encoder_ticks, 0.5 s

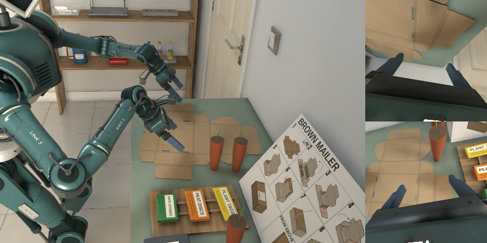R joints 49 41 -48 114 35 -85 48, 543 -186 963, 64 4 -77, 7 -100 0, 110. L joints 61 33 -62 100 38 -77 48, 593 125 959, 64 -11 -76, 16 99 -1, 110. Torso joints 397. Base. Camera 412 -1056 1609, 14 82 -55, 99 -14 5
2603,2519,1496,3348,2444,1077,2600,110,2742,2429,1347,3188,2482,1174,2599,110,397,0,0,2048

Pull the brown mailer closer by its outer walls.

2576,2522,1488,3339,2421,1109,2601,69,2721,2426,1339,3175,2461,1199,2600,66,397,0,0,2048
